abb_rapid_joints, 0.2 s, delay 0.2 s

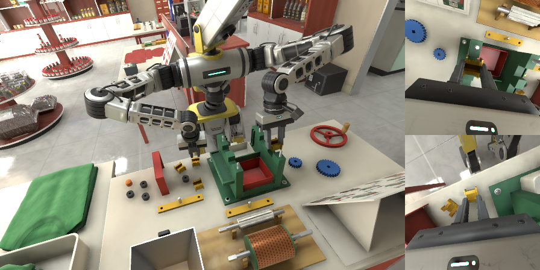R joints 103 47 -121 131 -84 69 -94, 271 -160 63, -21 2 -98, 12 99 0, 18. L joints 115 34 -109 112 -84 76 78, 432 106 184, 21 0 -98, 4 -100 0, 35. Torso joints 382. Base. Camera 885 -193 661, -77 10 -63, 21 97 -11
T_ROB_R: MoveAbsJ [103.3,46.8,-120.5,131.3,-84.1,69.0,-94.3], vmax, fine, tool0;
T_ROB_R: g_MoveTo 18.3;
T_ROB_L: MoveAbsJ [114.9,33.6,-108.6,111.7,-84.1,75.8,78.0], vmax, fine, tool0;
T_ROB_L: g_MoveTo 35.1;
Set_torso [381.6];
Set_base [0.0,0.0,0.0];

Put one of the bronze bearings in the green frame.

T_ROB_R: MoveAbsJ [101.9,47.2,-121.8,131.6,-86.8,68.2,-95.3], vmax, fine, tool0;
T_ROB_L: g_MoveTo 24.9;
Set_base [-0.2,0.0,0.0];
